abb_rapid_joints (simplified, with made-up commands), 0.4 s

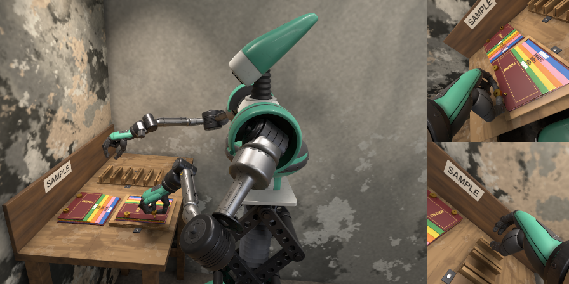R joints 48 48 -52 102 28 -50 42, 606 -181 998, 33 6 -94, 93 17 34, 21, tips 15 29 125, 24 65 125, 6 65 125, -10 40 66, -21 39 60. L joints 37 49 -70 135 13 -89 77, 353 98 909, 0 1 -100, -100 -3 0, 7, tips 18 -31 106, 18 -61 108, 7 -45 63, -10 -43 56, -22 -42 51. Torso joints 334. Base. Camera 144 908 1500, 2 -94 -35, -100 -4 6
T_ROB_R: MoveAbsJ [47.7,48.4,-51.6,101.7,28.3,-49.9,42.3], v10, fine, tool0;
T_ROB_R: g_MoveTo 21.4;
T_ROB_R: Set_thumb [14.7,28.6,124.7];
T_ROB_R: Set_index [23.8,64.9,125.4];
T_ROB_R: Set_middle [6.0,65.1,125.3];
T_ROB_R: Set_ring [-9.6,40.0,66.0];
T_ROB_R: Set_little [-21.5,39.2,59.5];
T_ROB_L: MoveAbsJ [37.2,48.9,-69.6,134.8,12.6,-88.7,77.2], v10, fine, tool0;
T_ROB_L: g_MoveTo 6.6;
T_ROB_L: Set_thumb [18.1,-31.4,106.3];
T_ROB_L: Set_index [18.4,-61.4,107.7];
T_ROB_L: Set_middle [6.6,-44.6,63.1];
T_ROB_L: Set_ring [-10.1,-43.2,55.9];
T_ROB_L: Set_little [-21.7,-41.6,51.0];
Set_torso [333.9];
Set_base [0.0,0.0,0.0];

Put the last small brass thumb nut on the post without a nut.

T_ROB_R: g_MoveTo 21.7;
T_ROB_R: Set_thumb [14.8,28.6,124.8];
T_ROB_R: Set_index [23.9,65.0,125.3];
T_ROB_R: Set_middle [5.5,64.7,125.5];
T_ROB_R: Set_ring [-9.6,40.0,66.2];
T_ROB_R: Set_little [-21.3,39.2,59.6];
T_ROB_L: MoveAbsJ [36.5,47.0,-70.8,132.4,10.6,-87.9,77.5], v40, fine, tool0;
T_ROB_L: g_MoveTo 0.0;
T_ROB_L: Set_thumb [18.1,-35.0,104.4];
T_ROB_L: Set_index [19.2,-56.2,105.2];
T_ROB_L: Set_middle [6.6,-44.2,63.2];
T_ROB_L: Set_ring [-10.3,-43.5,55.6];
T_ROB_L: Set_little [-21.2,-41.3,51.5];
Set_base [0.2,0.0,0.0];
